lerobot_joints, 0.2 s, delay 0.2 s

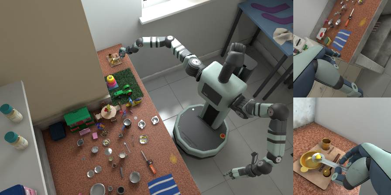R joints 104 107 76 71 47 28 -21, 290 -799 45, 48 -12 -87, -27 -96 -1, 3, tips 15 27 91, 16 48 92, 5 37 58, -8 34 52. L joints 169 24 -47 108 -38 -37 -61, 402 418 194, 0 1 -100, -82 58 0, 61, tips 12 10 103, 13 -89 104, 5 -37 62, -8 -34 55. Torso joints 607. Base. Camera 941 313 1557, -32 -38 -87, -75 66 -1
{"right_j1.pos": 104.1, "right_j2.pos": 106.7, "right_j3.pos": 75.7, "right_j4.pos": 70.8, "right_j5.pos": 47.2, "right_j6.pos": 27.7, "right_j7.pos": -21.2, "right_grip.pos": 4, "right_thumb_x.pos": 15.1, "right_thumb_y.pos": 26.8, "right_thumb_z.pos": 90.8, "right_index_x.pos": 15.5, "right_index_y.pos": 48.3, "right_index_z.pos": 92.3, "right_middle_x.pos": 5.1, "right_middle_y.pos": 36.5, "right_middle_z.pos": 57.9, "right_ring_x.pos": -8.4, "right_ring_y.pos": 34.0, "right_ring_z.pos": 52.1, "left_j1.pos": 169.5, "left_j2.pos": 24.1, "left_j3.pos": -47.3, "left_j4.pos": 108.4, "left_j5.pos": -37.8, "left_j6.pos": -37.4, "left_j7.pos": -61.2, "left_grip.pos": 75, "left_thumb_x.pos": 12.5, "left_thumb_y.pos": 10.4, "left_thumb_z.pos": 103.3, "left_index_x.pos": 12.8, "left_index_y.pos": -89.3, "left_index_z.pos": 103.7, "left_middle_x.pos": 5.2, "left_middle_y.pos": -36.6, "left_middle_z.pos": 62.2, "left_ring_x.pos": -8.4, "left_ring_y.pos": -34.0, "left_ring_z.pos": 55.4, "t1.pos": 607.4, "forward.pos": 0.0, "left.pos": 0.0, "turn_left.pos": 0.0}

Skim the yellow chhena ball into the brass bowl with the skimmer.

{"right_j1.pos": 103.2, "right_j2.pos": 94.0, "right_j3.pos": 77.6, "right_j4.pos": 55.6, "right_j5.pos": 59.9, "right_j6.pos": 28.8, "right_j7.pos": -25.3, "right_grip.pos": 0, "right_thumb_x.pos": 14.4, "right_thumb_y.pos": 29.5, "right_thumb_z.pos": 90.2, "right_index_x.pos": 15.5, "right_index_y.pos": 45.3, "right_index_z.pos": 90.3, "right_middle_x.pos": 5.1, "right_middle_y.pos": 36.6, "right_middle_z.pos": 57.8, "right_ring_x.pos": -8.4, "right_ring_y.pos": 34.0, "right_ring_z.pos": 52.0, "left_j1.pos": 169.5, "left_j2.pos": 24.1, "left_j3.pos": -47.4, "left_j4.pos": 108.4, "left_j5.pos": -37.8, "left_j6.pos": -37.4, "left_j7.pos": -61.2, "left_grip.pos": 75, "left_thumb_x.pos": 12.5, "left_thumb_y.pos": 10.5, "left_thumb_z.pos": 103.5, "left_index_x.pos": 12.8, "left_index_y.pos": -90.0, "left_index_z.pos": 103.7, "left_middle_x.pos": 5.2, "left_middle_y.pos": -36.6, "left_middle_z.pos": 62.3, "left_ring_x.pos": -8.4, "left_ring_y.pos": -34.0, "left_ring_z.pos": 54.6, "t1.pos": 607.4, "forward.pos": 0.0, "left.pos": 0.0, "turn_left.pos": 0.0}
